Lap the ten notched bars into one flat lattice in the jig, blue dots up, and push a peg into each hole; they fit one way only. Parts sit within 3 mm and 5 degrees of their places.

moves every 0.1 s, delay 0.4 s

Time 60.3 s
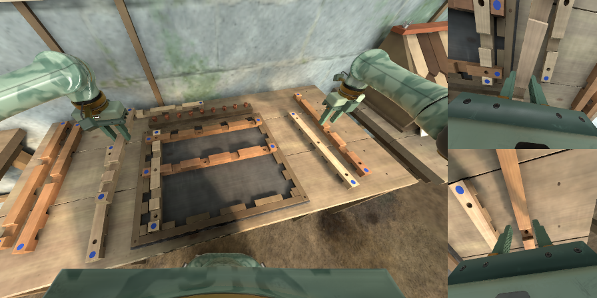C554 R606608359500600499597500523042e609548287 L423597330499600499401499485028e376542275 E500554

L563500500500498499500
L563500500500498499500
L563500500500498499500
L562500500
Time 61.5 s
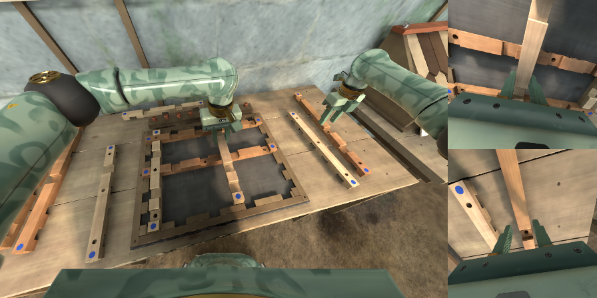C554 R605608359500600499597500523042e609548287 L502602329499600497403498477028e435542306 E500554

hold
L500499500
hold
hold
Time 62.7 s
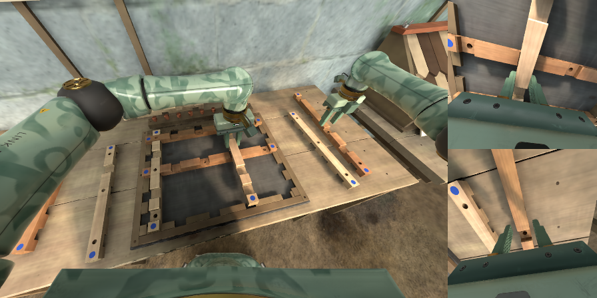C554 R607610359500600499598500522042e609549287 L507606330499600497403499477028e440545306 E500554

R500505499 L500504499
R500504499 L499503499
R500504499 L499503499
L499503500501500500500
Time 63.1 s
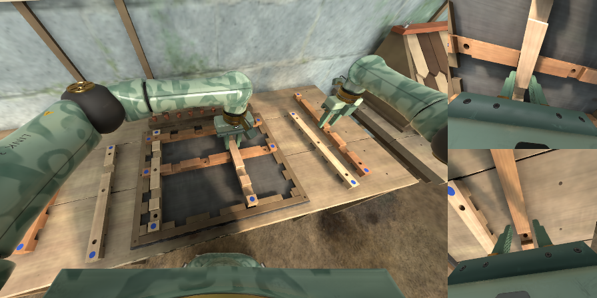C554 R606613359500600499598500522042e608551287 L507608330499600497403499477028e440546306 E500554

R500500500500500500460 L500503500
R500499500500500500460 L500504499501500500500
R500499499500500500465 L500503499501500500500
R500499499 L500501499
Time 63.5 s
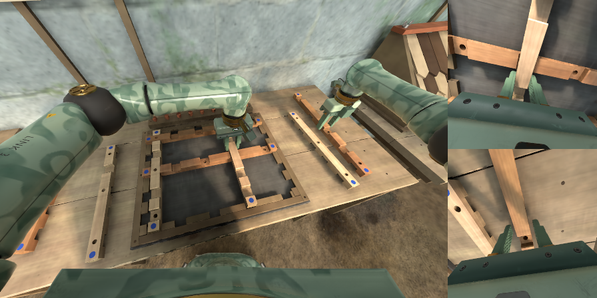C554 R606615359500600499598500522042e608551287 L507610330499600497403499477028e440547306 E500554

hold
hold
hold
hold
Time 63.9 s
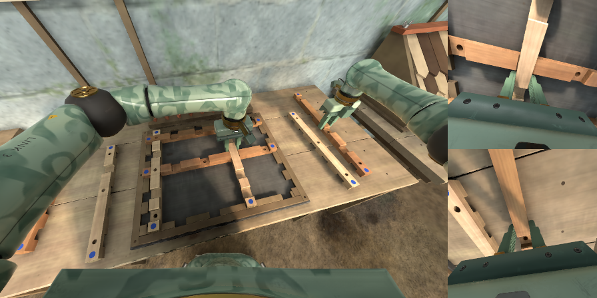C554 R606615359500600499598500522027e608551287 L507612330499600499403499477028e440548306 E500554

hold
hold
R500499499
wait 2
R500493499 L500499499500500500513
R500485499
R499473499
R497465497 L500498499
R491466493500501500500e509482495 L500493499
R484472488500503501500 L499486500
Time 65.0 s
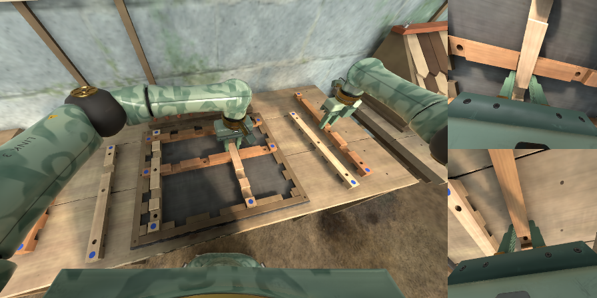C554 R607612358500600499598500522027e609550287 L507611329499600499403499477041e440548306 E500554

R475482481500507501500 L496476502
R467491475500511500500 L492470504500501500500
R459497470500516500500 L485473508500504501500
R454500467500521501500 L477480513500508502500
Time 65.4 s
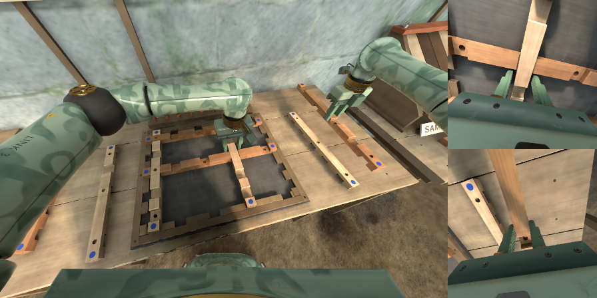C554 R603598356500600500598500520027e613544284 L507609330499600499403499477041e440546306 E500554

R451501465499523501500 L469488519500515503500
R451501464499523501500 L462496523500522504500
R451501464499523501500 L454500528500527505500
R451501464499523501500e494491508 L449500531501531505500e477512496
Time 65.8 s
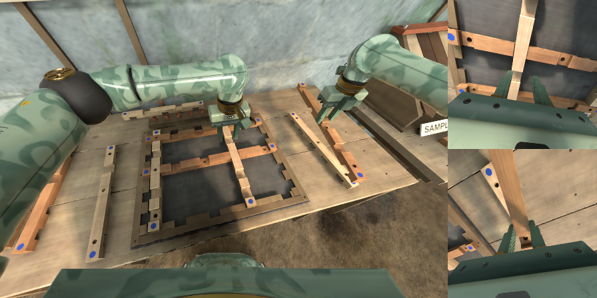C554 R586596344500600501600500495027e618542279 L501598334498600499401498483041e435539306 E500554

R450501464499524500500 L447500533502533505500
R450501464500524500500 L446501534503533506500
R451501465500523500500 L446500534504533506500
R452501465499523501500 L448500533504534505500
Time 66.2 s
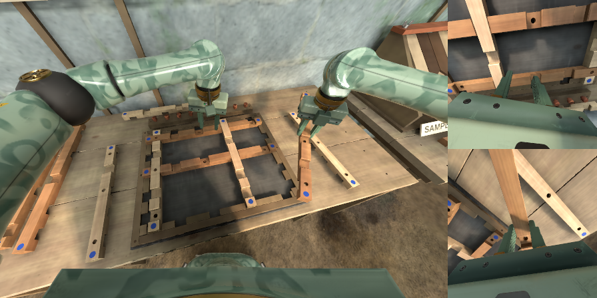C554 R564597329500600501592500460027e617539280 L481596346492600501403492523041e425542305 E500554

R451501464499523501500 L448500534505534505500
R451501464499523500500 L448501535506533504500
R451500465500523500500 L450502534506531503500
R451501465500523500500 L454505531506528503500
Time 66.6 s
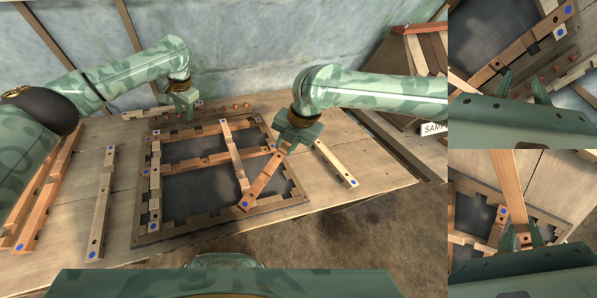C554 R542597314501600501571500430027e609535288 L458597361487599510428484568041e416547302 E500554

R452503464499521500500 L461511527505520502500
R453505465499518501500 L468516522503512501500
R459509470500512501500 L480514514
R465511475500506501500 L489511508
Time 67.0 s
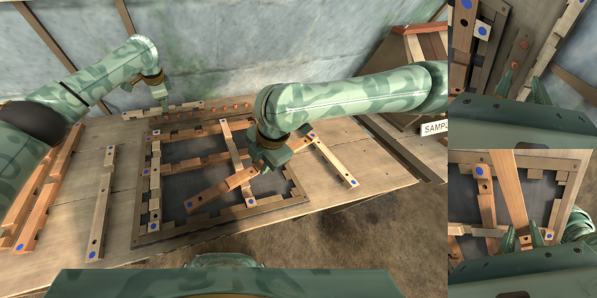C554 R521598299502600501541500409027e591529298 L436598376491597523468476591041e409551299 E500554

R475509482 L496506504501500500500
R485506489
L502499500501500500500
R498500498500501500500
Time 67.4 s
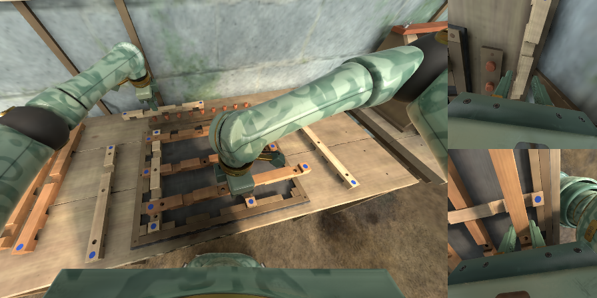C554 R503602287502600500523500403027e570527304 L426605383493597525478474594041e410553299 E500554

hold
R500499499500500500500
hold
R500501499
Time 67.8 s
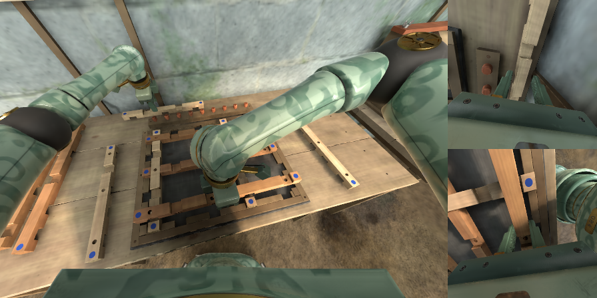C554 R499603284501600500522499402027e565528305 L426605383493596526478473594041e410553299 E500554

R500504499
R500505499
R500504499
R500504499
R500505499
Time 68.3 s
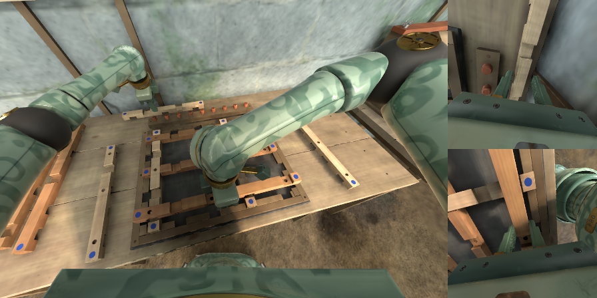C554 R499604284501600500522499402027e565529305 L426605383493596526478473594041e410553299 E500554

R500505499
R500504499
R500503500
R500503500
